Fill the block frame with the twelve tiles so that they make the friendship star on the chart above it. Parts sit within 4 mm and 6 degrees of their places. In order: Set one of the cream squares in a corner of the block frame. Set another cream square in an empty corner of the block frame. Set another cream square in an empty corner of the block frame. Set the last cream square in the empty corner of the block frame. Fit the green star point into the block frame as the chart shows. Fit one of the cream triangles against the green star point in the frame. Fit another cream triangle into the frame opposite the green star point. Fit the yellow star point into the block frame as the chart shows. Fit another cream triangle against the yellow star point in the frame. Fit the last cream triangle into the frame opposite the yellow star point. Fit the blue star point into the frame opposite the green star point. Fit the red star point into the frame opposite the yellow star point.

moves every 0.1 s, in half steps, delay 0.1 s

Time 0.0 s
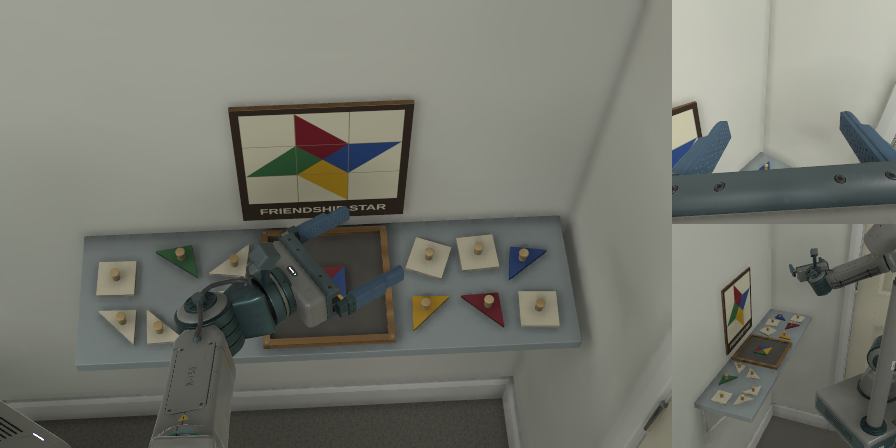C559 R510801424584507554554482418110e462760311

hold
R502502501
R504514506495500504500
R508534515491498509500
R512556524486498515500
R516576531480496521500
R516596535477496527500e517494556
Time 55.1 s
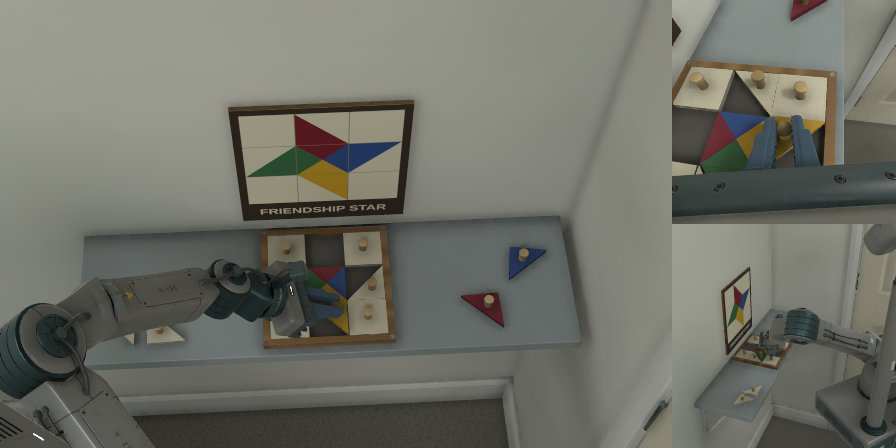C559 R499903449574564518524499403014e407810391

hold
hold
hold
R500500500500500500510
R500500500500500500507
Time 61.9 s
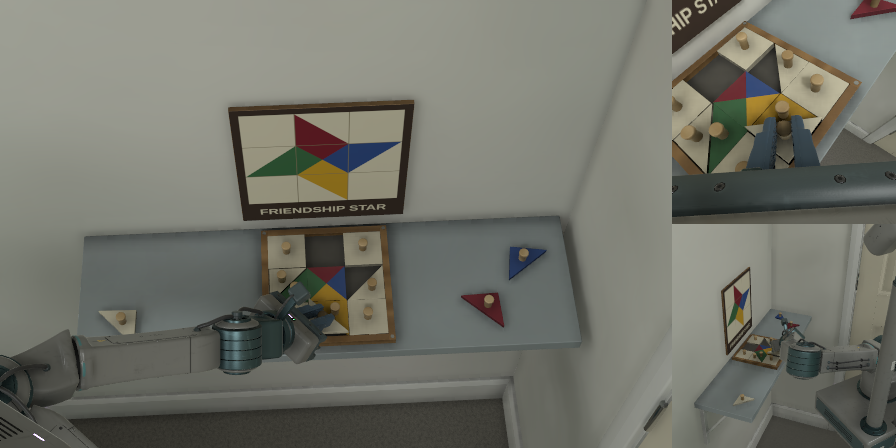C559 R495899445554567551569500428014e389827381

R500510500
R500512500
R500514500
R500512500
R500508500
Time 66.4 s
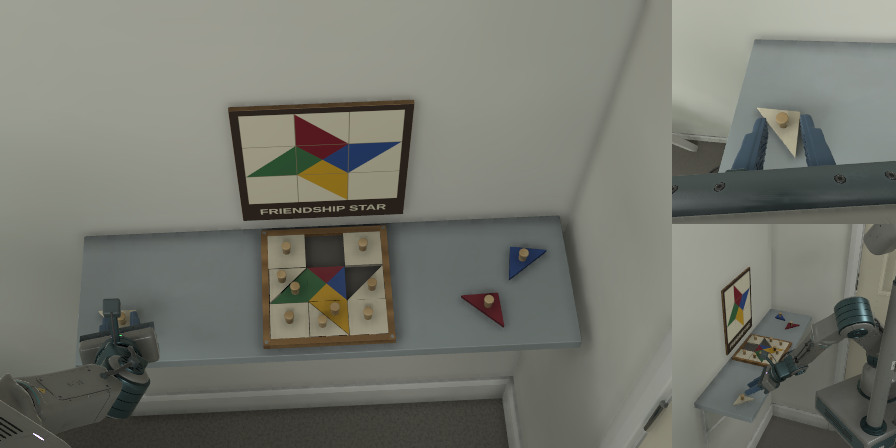C559 R414896441485566574598499520032e398787350

R497510505497500501500
R494522512
R494532521497498501500
R492536525497498501500
R495530522
R496520516
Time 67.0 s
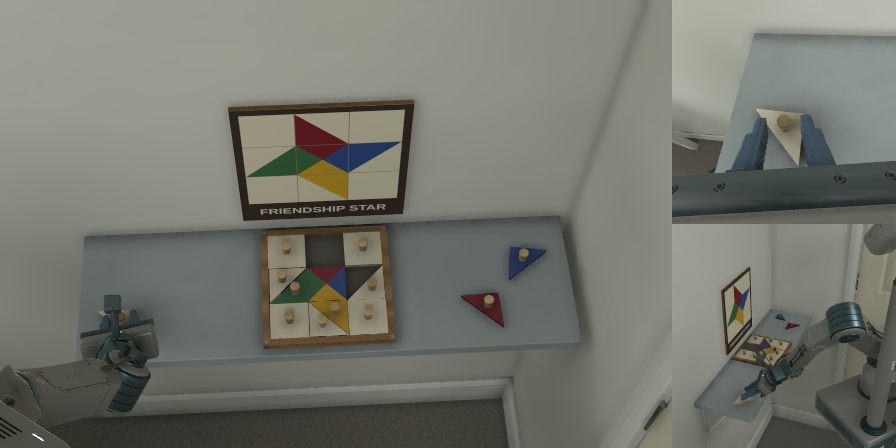C559 R412903445484568572598500521032e395794357

R498510508
R498504504500500500475
R499500502
hold
hold
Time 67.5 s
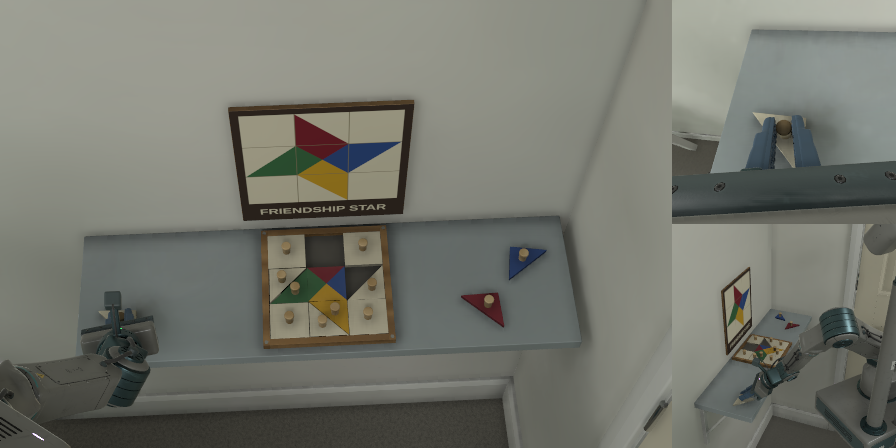C559 R412905447484568572598500521014e394795358

R500498500
R500488500
R505472503
R523450507
R544438516
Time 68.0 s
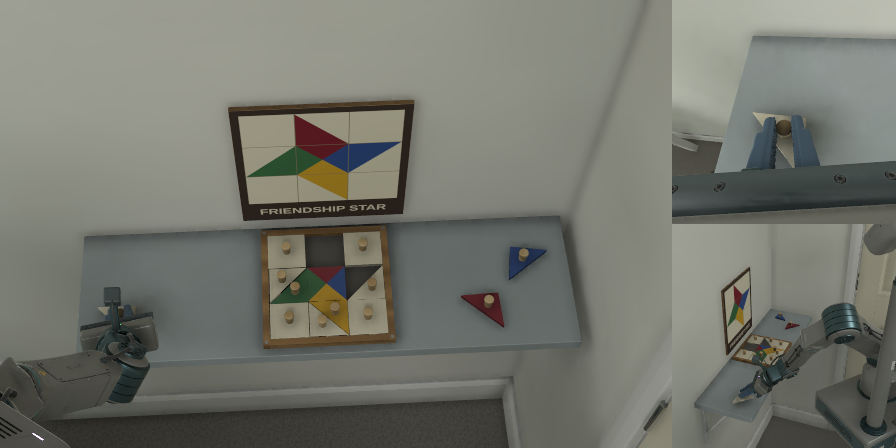C559 R413900448484568572598500521014e399790357

R573450528
R597470538
R613488546500498500500
R620496547
R623500549
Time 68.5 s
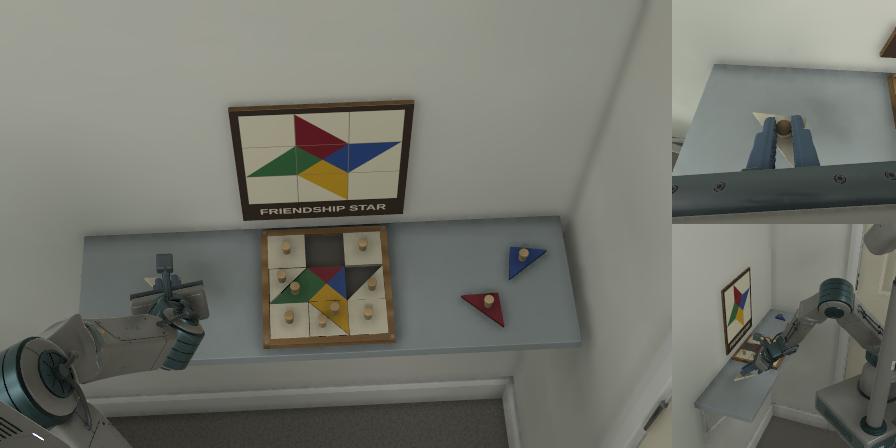C559 R438892458483568572598501522014e416783371

R621500548
R621500548
R621500548501498498500
R623500549
R624500547
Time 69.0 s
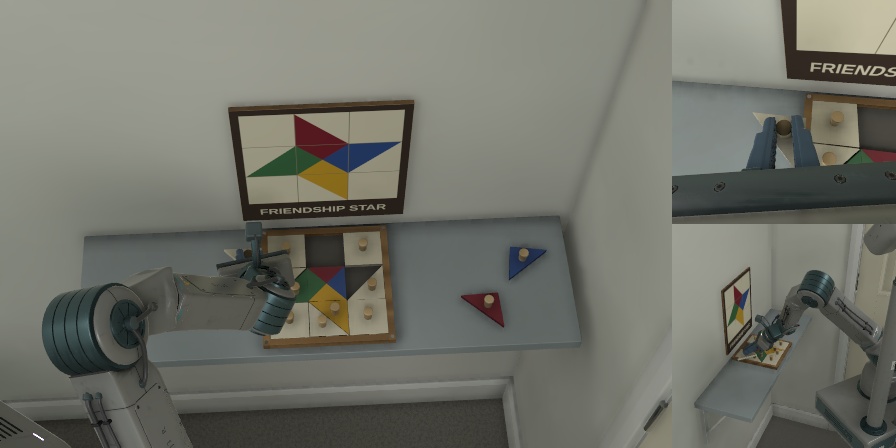C559 R469893472483568572597501523014e433788391

R619502545e568540561
R609510542e562546559
R586524535500498500500e552548551
R562536525
R534534513
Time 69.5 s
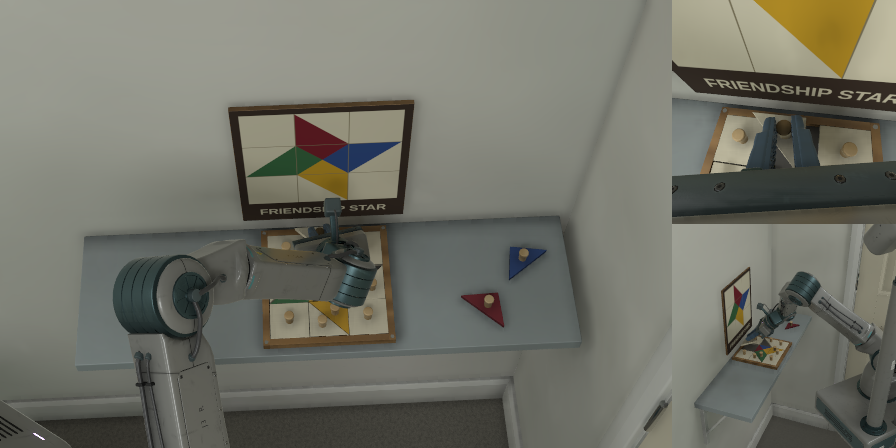C559 R494897482481568571597501524014e448800405

R513524505
R502512501
hold
hold
hold
hold
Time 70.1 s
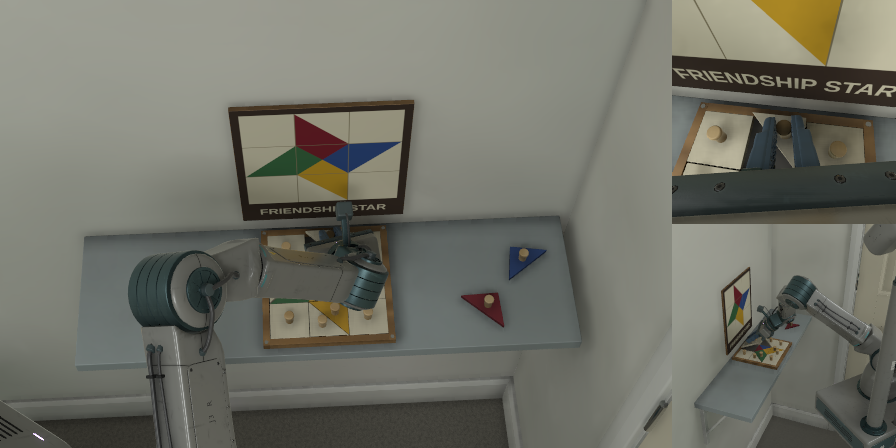C559 R495901483482567572597501524014e449803407

R501502498
R501504498
R501508498
R500512500
R502514501
R502512501
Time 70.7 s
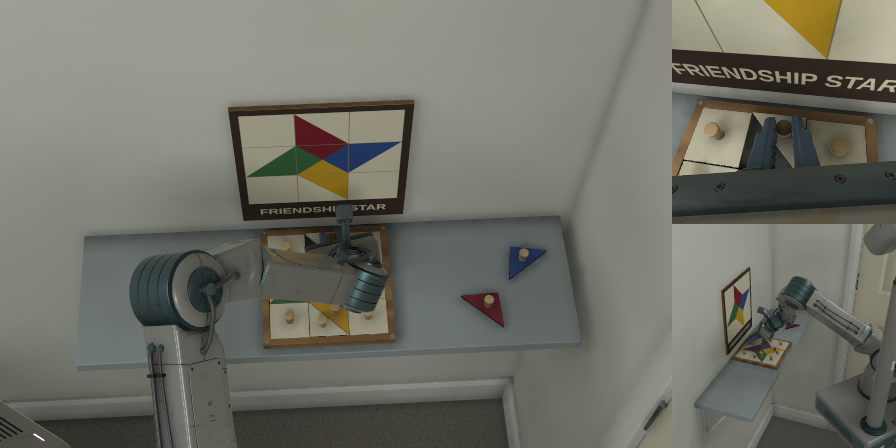C559 R496903483482567572597501524014e450804408

R502508501
hold
hold
R500500500500502500510
R500500500500502500507
R500500500500500500500
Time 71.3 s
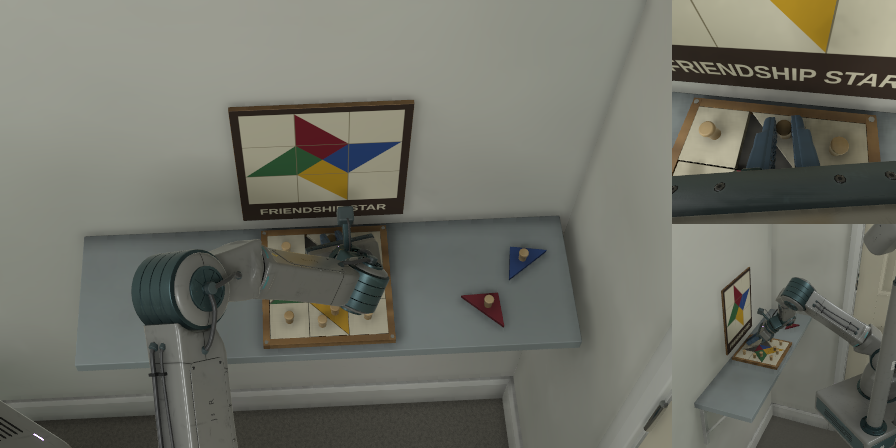C559 R496904483482567572597501523014e450805409

hold
hold
hold
R500498500
R500488500
R500476500
